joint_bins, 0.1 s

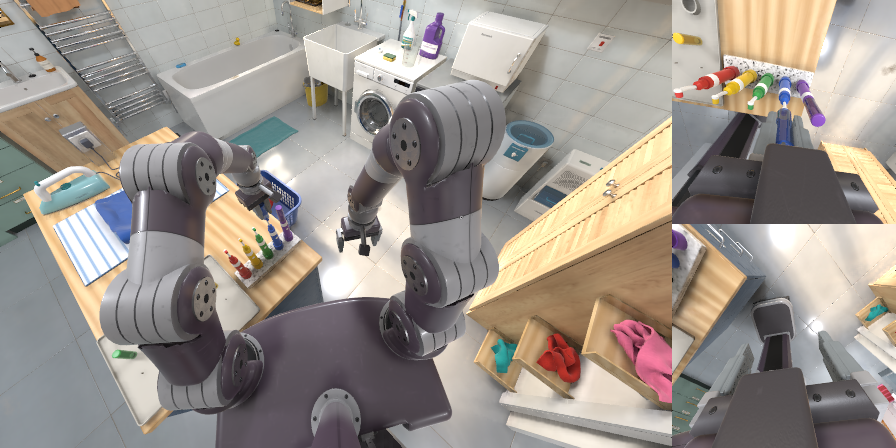R joints -10 15 8 137 0 20 10, 318 -145 271, 0 0 -100, 0 -100 0, 94. L joints -8 25 29 79 0 47 45, 494 126 273, 0 0 -100, 60 -80 -1, 23. Torso joints 887. Base. Camera 10 -14 890, 53 -11 -84, -21 -98 0

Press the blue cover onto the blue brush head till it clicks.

128 128 128 128 128 128 128 255 128 129 129 128 128 125 128 0 128 128 128 128
